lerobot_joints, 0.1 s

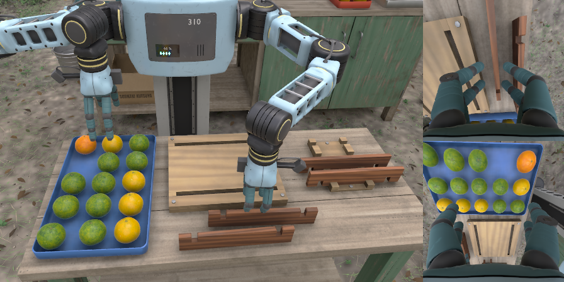R joints 96 57 -75 122 -76 105 67, 382 -190 203, 0 0 -100, -100 0 0, 112, tips 19 -66 131, 19 66 131, -19 66 131, -19 -66 131. L joints 89 30 -89 75 -91 90 38, 557 149 86, 0 0 -100, 99 -14 0, 30, tips 19 23 131, 19 -23 131, -19 -23 131, -19 23 131. Torso joints 645. Base. Camera 1055 -17 692, -76 9 -65, 10 99 3
{"right_j1.pos": 96.3, "right_j2.pos": 56.6, "right_j3.pos": -75.1, "right_j4.pos": 122.0, "right_j5.pos": -76.3, "right_j6.pos": 104.8, "right_j7.pos": 67.4, "right_grip.pos": 100, "right_thumb_x.pos": 18.6, "right_thumb_y.pos": -65.9, "right_thumb_z.pos": 131.2, "right_index_x.pos": 18.6, "right_index_y.pos": 65.7, "right_index_z.pos": 131.2, "right_middle_x.pos": -18.6, "right_middle_y.pos": 65.7, "right_middle_z.pos": 131.2, "right_ring_x.pos": -18.6, "right_ring_y.pos": -65.7, "right_ring_z.pos": 131.2, "left_j1.pos": 88.6, "left_j2.pos": 29.8, "left_j3.pos": -88.8, "left_j4.pos": 75.4, "left_j5.pos": -91.0, "left_j6.pos": 90.0, "left_j7.pos": 37.6, "left_grip.pos": 27, "left_thumb_x.pos": 18.6, "left_thumb_y.pos": 23.1, "left_thumb_z.pos": 131.2, "left_index_x.pos": 18.6, "left_index_y.pos": -23.2, "left_index_z.pos": 131.3, "left_middle_x.pos": -18.6, "left_middle_y.pos": -23.2, "left_middle_z.pos": 131.3, "left_ring_x.pos": -18.6, "left_ring_y.pos": 22.9, "left_ring_z.pos": 131.4, "t1.pos": 645.2, "forward.pos": 0.0, "left.pos": 0.0, "turn_left.pos": 0.0}

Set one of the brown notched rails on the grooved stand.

{"right_j1.pos": 96.3, "right_j2.pos": 56.6, "right_j3.pos": -75.1, "right_j4.pos": 122.0, "right_j5.pos": -76.3, "right_j6.pos": 104.9, "right_j7.pos": 67.4, "right_grip.pos": 100, "right_thumb_x.pos": 18.6, "right_thumb_y.pos": -65.8, "right_thumb_z.pos": 131.2, "right_index_x.pos": 18.6, "right_index_y.pos": 65.7, "right_index_z.pos": 131.2, "right_middle_x.pos": -18.6, "right_middle_y.pos": 65.7, "right_middle_z.pos": 131.2, "right_ring_x.pos": -18.6, "right_ring_y.pos": -65.7, "right_ring_z.pos": 131.2, "left_j1.pos": 87.9, "left_j2.pos": 30.2, "left_j3.pos": -89.2, "left_j4.pos": 73.7, "left_j5.pos": -91.8, "left_j6.pos": 88.9, "left_j7.pos": 40.9, "left_grip.pos": 27, "left_thumb_x.pos": 18.5, "left_thumb_y.pos": 22.7, "left_thumb_z.pos": 131.3, "left_index_x.pos": 18.6, "left_index_y.pos": -22.8, "left_index_z.pos": 131.5, "left_middle_x.pos": -18.6, "left_middle_y.pos": -22.8, "left_middle_z.pos": 131.5, "left_ring_x.pos": -18.6, "left_ring_y.pos": 22.9, "left_ring_z.pos": 131.4, "t1.pos": 645.2, "forward.pos": 0.0, "left.pos": 0.1, "turn_left.pos": 0.0}
